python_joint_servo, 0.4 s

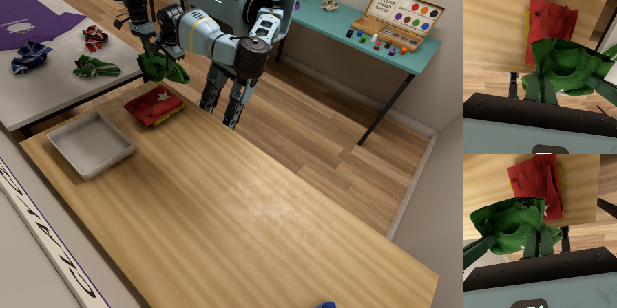R joints 120 32 -101 116 -79 70 -98, 391 -61 266, -1 21 -98, 1 -98 -21, 5. L joints 106 33 -86 118 94 -81 84, 384 62 267, -1 -22 -98, 0 -98 22, 7. Torso joints 483. Base. Camera 892 818 844, -50 -38 -78, -69 72 10
right.servo_j([2.090, 0.555, -1.770, 2.026, -1.377, 1.213, -1.718])
right.gripper.move(0.005)
left.servo_j([1.856, 0.583, -1.503, 2.054, 1.646, -1.411, 1.468])
left.gripper.move(0.007)
torso.move(0.483)
base.move(0.000, 0.000, 0.000)

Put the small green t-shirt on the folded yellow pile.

right.servo_j([2.001, 0.548, -1.823, 2.005, -1.482, 1.156, -1.727])
right.gripper.move(0.000)
left.servo_j([1.770, 0.572, -1.559, 2.031, 1.536, -1.356, 1.459])
left.gripper.move(0.006)
